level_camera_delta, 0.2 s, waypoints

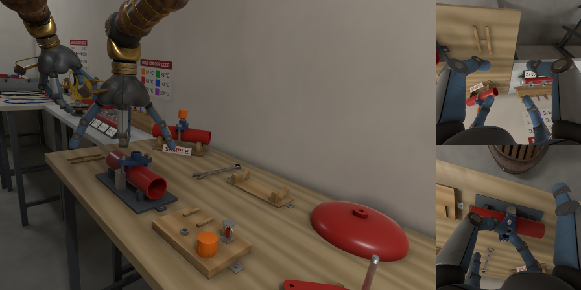R -226 222 666, 0 100 -1, -24 1 97, 12, tips 0 -16 162, 122 0 175, 0 16 162, -122 0 174. L -482 152 926, 18 91 38, -98 19 0, 110, tips 0 65 179, 64 0 179, 0 -65 179, -65 0 178. Base. Camera 1238, 3 29 96, 100 -9 0

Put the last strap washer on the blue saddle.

R499503501501500500488t500502499i500500500m500497498r500500500 L501500499500500500501t500500500i500500500m500500500r500500500 B500500500
